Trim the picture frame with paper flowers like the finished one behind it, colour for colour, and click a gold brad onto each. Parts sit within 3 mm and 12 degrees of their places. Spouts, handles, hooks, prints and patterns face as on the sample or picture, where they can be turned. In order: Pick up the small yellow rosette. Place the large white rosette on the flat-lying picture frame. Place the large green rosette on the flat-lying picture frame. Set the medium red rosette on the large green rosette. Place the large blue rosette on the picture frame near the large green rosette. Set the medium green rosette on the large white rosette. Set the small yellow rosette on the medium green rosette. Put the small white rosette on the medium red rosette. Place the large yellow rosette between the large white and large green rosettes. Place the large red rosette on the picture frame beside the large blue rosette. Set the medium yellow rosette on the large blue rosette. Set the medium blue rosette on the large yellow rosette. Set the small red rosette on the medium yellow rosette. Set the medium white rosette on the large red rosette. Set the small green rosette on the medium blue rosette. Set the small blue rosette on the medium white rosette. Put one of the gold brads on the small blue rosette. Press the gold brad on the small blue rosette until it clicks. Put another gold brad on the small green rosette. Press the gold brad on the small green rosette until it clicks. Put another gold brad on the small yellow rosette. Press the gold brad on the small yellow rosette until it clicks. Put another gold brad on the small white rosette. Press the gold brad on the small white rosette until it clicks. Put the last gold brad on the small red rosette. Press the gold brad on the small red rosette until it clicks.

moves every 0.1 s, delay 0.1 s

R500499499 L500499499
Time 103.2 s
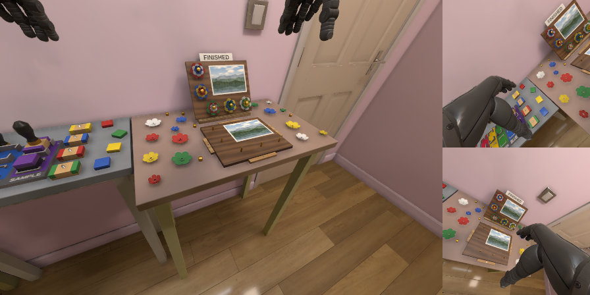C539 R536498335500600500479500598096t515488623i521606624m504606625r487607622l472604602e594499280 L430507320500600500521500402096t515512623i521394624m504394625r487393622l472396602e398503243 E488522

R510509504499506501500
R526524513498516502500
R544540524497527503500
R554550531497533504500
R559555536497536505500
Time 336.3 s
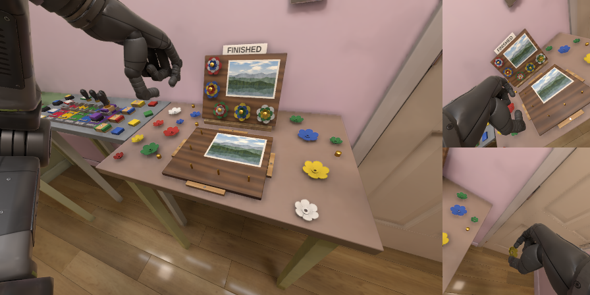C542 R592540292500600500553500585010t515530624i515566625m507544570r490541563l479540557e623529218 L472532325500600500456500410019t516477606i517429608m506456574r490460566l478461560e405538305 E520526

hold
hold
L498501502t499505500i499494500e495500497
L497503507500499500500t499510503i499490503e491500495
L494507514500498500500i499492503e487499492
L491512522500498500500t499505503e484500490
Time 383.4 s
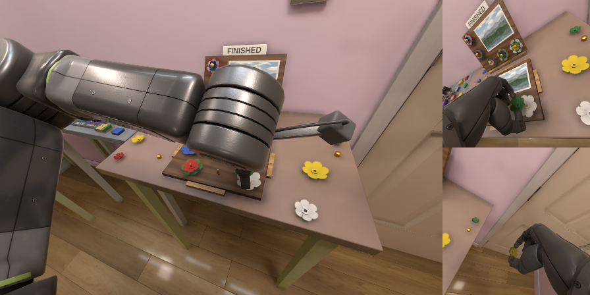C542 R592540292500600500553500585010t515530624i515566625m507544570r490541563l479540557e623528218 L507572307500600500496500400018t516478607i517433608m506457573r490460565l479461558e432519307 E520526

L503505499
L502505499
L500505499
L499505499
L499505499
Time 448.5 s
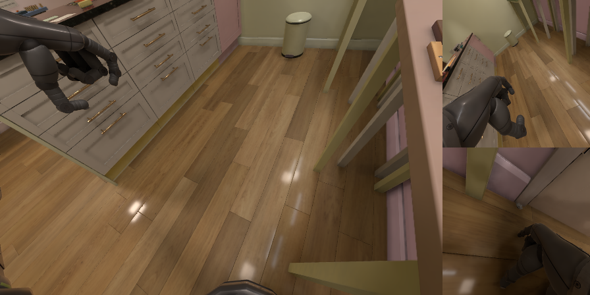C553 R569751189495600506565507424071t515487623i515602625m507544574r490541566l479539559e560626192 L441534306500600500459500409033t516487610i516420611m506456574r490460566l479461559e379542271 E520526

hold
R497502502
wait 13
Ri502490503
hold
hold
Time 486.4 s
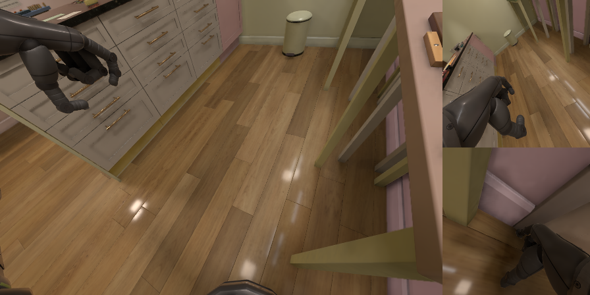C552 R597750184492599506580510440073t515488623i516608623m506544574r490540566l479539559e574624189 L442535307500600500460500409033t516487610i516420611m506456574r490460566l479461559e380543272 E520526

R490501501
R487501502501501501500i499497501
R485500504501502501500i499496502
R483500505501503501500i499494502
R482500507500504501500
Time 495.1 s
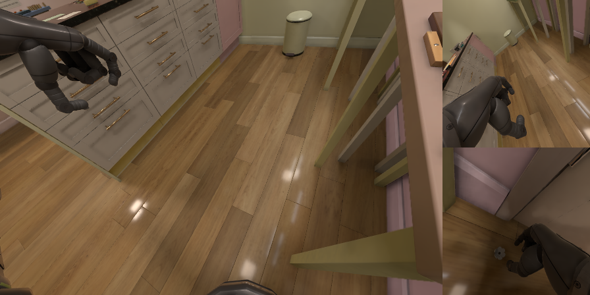C552 R584746175498600502575503434023t515520624i515573625m506543575r490540566l478539560e579622187 L442534307500600500460500409033t516487610i516420611m506456574r490460566l479461559e380543272 E520526

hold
B502499500
B507495500
B512491500
B511491500
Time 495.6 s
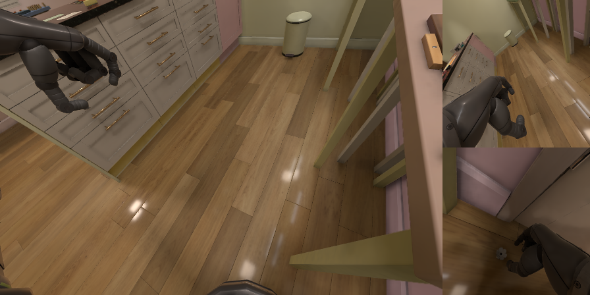C553 R586745185498600502576503435023t515520624i515573625m506543575r490540566l478539560e581621196 L444534315500600500460500408033t516487610i516420611m506456574r490460566l479461559e382542280 E520526

hold
hold
hold
hold
hold
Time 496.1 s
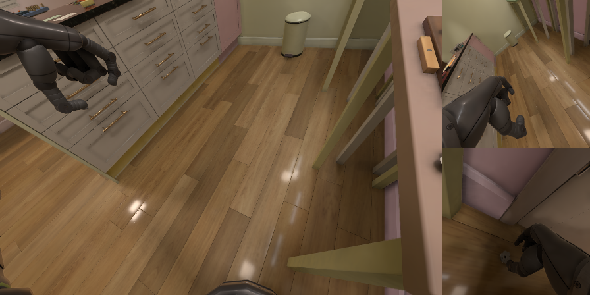C552 R578742179498600502575503434023t515520624i515573625m506543575r490540566l478539560e573618191 L436530310500600500460500409033t516487610i516420611m506456574r490460566l479461559e374539276 E520526

hold
hold
hold
hold
hold
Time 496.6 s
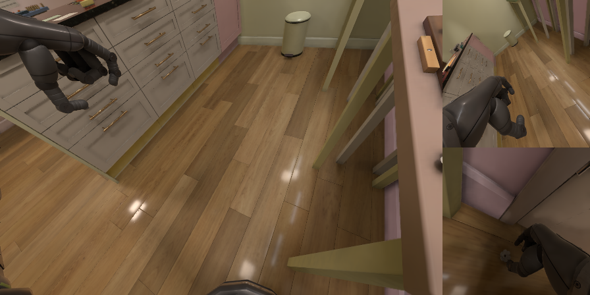C552 R578742179498600502575503434023t515520624i515573625m506543575r490540566l478539560e573618191 L436531310500600500460500409033t516487610i516420611m506456574r490460566l479461559e374539276 E520526

hold
hold
hold
hold
R501503502500498500500
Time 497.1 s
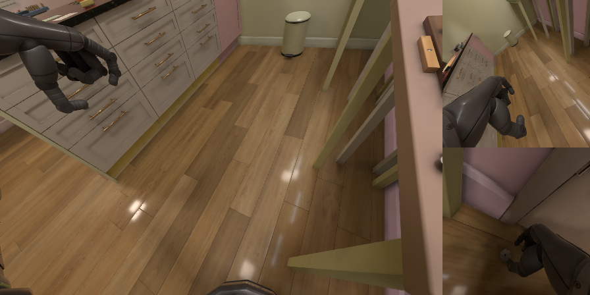C552 R578742179498600502575503434023t515520624i515573625m506543575r490540566l478539560e573618191 L436531310500600500460500409033t516487610i516420611m506456574r490460566l479461559e374539276 E520526

R502506505500495500500
R501509505500495500500
R501509504500496499500
R500509502
R500507501t500503500i500498500
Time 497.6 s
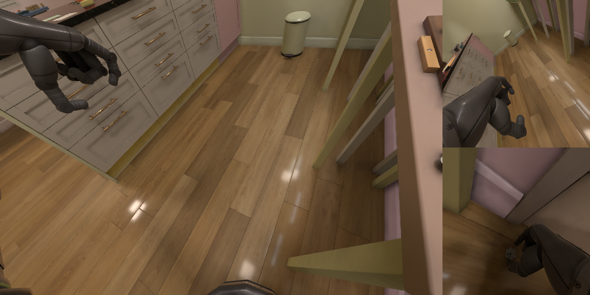C552 R578746181498600502580502440023t515520624i515573625m506543575r490540566l478539560e563621191 L436531310500600500460500409033t516487610i516420611m506456574r490460566l479461559e374539276 E520526

R500504500t500505500i500495500
R501502499t500505500
Rt500505500i500495500
R501501500t500503499m500500499r500500499l500500499
Rt500502499m500500498r500500498l501500498
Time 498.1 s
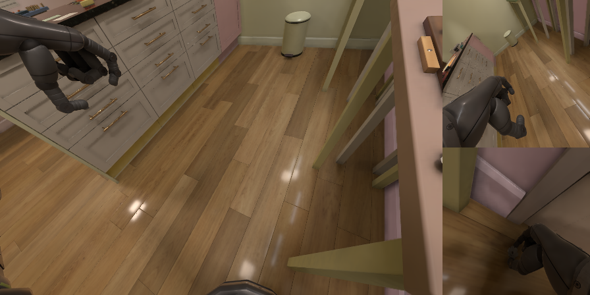C552 R579747181499600501580502439014t515527624i515567625m506543574r490540566l478539560e557622191 L436531311500600500460500409033t516487610i516420611m506456574r490460566l479461559e374539276 E520526

R499500501t500502500i500498500m500500497r500500497
R499500501t500502500m500500497l500500498
hold
Rt500502500i500497500r500500499l500500499
hold
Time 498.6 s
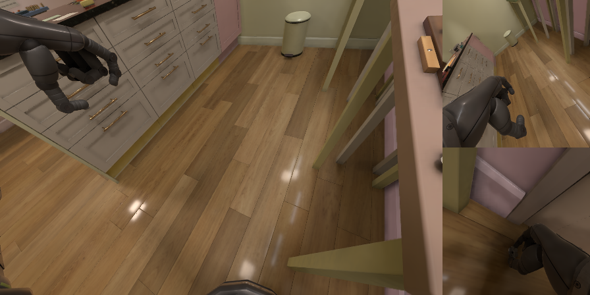C552 R579747181499600501580502439012t515528624i515567625m506543571r490540563l478539557e557622191 L436531310500600500459500409033t516487610i516420611m506456574r490460566l479461559e374539276 E520526

hold
Rt500503499i501497499
hold
Rt499501500
R500499500m500500501l500500501
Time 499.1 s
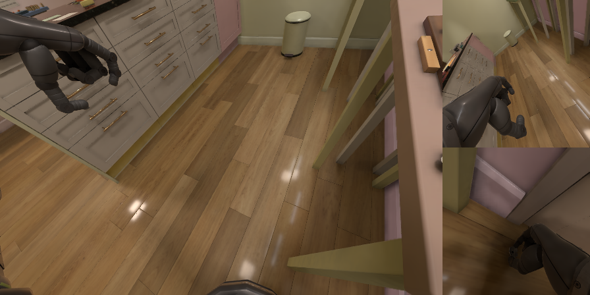C552 R579747180499600501580502439010t515530624i515566625m506543571r490540563l479539557e557622191 L436531310500600500460500409033t516487610i516420611m506456574r490460566l479461559e374539276 E520526

Rt500501500
R501498500t501503500i500497500
Rt501502500i500498500m500500499l501500499
R501497500
R500496500i500499500m499500500
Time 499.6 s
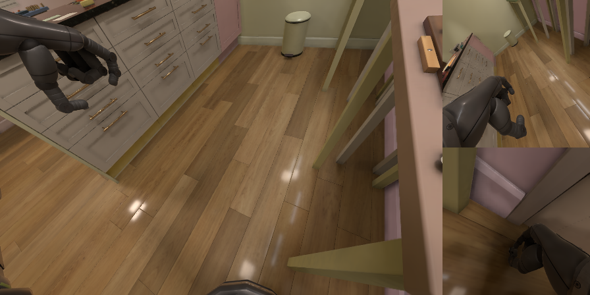C552 R579747180498600502580502440010t516530624i516565625m507543571r490540563l479539557e561622191 L436531310500600500460500409033t516487610i516420611m506456574r490460566l479461559e374539276 E520526

R500495500t500501500m500500501r500500501l500500501
R500494500
R500491500i499500500m500500501
R500488500
R499487500m500500501r500500501
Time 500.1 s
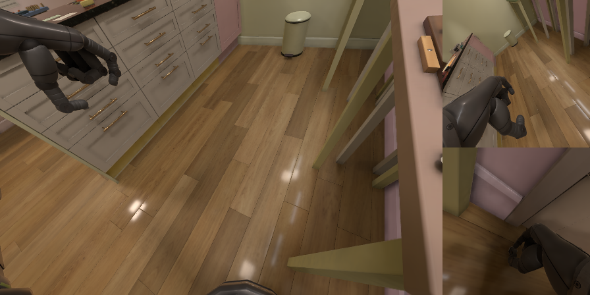C552 R579743181499600502580502439010t516529625i515566626m506543572r490540564l479539558e570619191 L436530310500600500460500409033t516487610i516420611m506456574r490460566l479461559e374539276 E520526

R499486500t499500500l500500501
R499486500
R499488500
R499491501
R499495501t500501499
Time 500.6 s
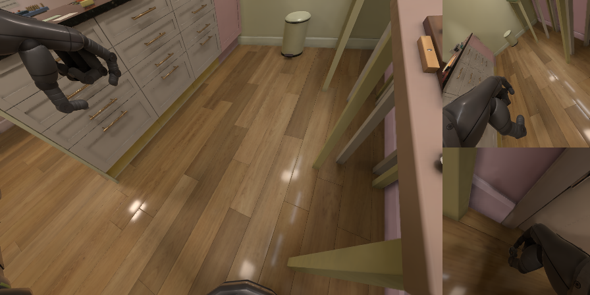C552 R579737181499600502580502439011t515529625i515566626m507543572r490540565l479539559e579615191 L436531310500600500460500409033t516487610i516420611m506456574r490460566l479461559e374539276 E520526

R499498500
hold
Rm500500501
hold
hold
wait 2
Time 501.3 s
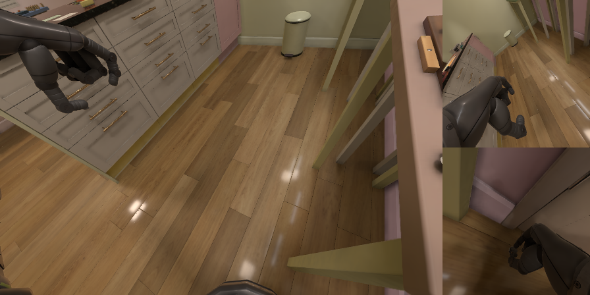C552 R579736181498600502580502439010t515529624i515566626m507543573r490540565l479539559e580615191 L436530310500600500460500409033t516487610i516420611m506456574r490460566l479461559e374539276 E520526

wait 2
R500497501e500497499 L500495498
R501490504501500500500e497489496 L500487497501500500500e503493501
R502481505e492479493 L499477496e503484498
R502474504501500500500e490472492 L499470495501500499500e504478496
R500470502501500500500e492470491 L499468497501500500500e505475497
R499473500e490472492 L501473499e504476496
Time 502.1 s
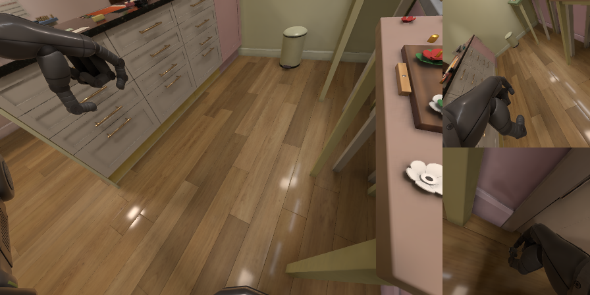C550 R584739187499600503579503439010t515529624i515566626m507543573r490540565l479539559e582615192 L441531314501600501459501409033t516487610i516420611m506456574r490460566l479461559e381541280 E520526

R499477499e486475493 L502477501e502477493
R499480498e482477495 L501481501e500479492
R500479497499500500500e482477495 L501481501e501479492
R498481495e478478494 L501483501499500500500e501481492
R498486495499500501500e466483495 L501489501e500484491
